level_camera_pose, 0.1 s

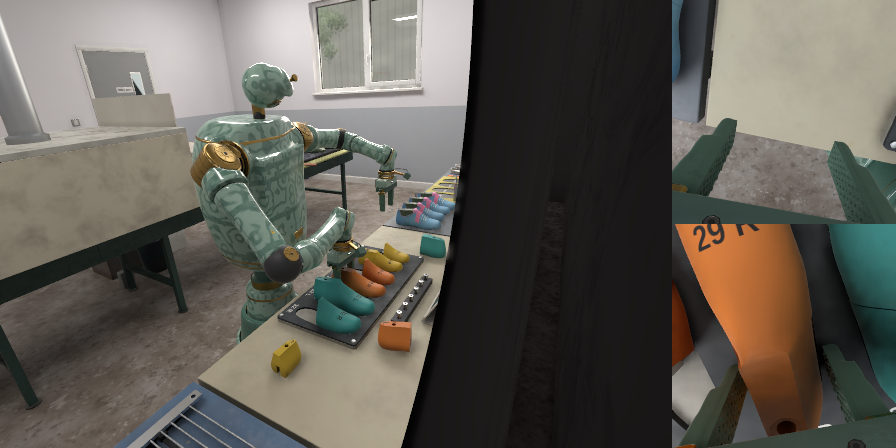R -7 594 993, 1 100 0, -60 0 -80, 60. L 184 485 1400, 0 100 0, -52 0 -85, 73. Base. Camera 625, -2 37 93, 100 6 0
R498649498501600500440500420060 L546621600500600500448500415073 B500500500

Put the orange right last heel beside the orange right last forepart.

R499644498501600500440500420065
